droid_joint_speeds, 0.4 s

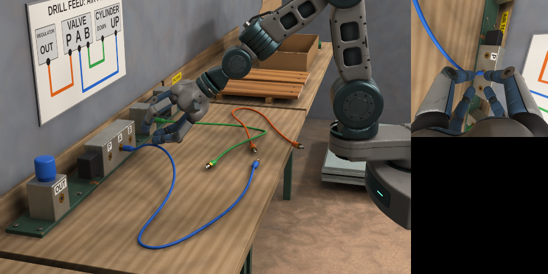R joints -3 13 3 132 -5 -5 40, 699 -42 962, 77 -5 -64, 41 -73 54, 34, tips 0 -26 158, 26 0 157, 0 27 158, -26 0 157. Torso joints 534. Base. Camera 626 1302 1445, -4 -94 -35, -100 4 -1

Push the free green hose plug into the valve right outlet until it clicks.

[0.90, -0.22, -0.09, 0.13, -1.21, 0.39, -1.10, 0.79, 0.000, 0.000, 0.000, 0.000, 0.000, 0.000, 0.000, 0.000, 0.000, 0.000, 0.000, 0.000, 0.000, 0.000, 0.000, 0.000]
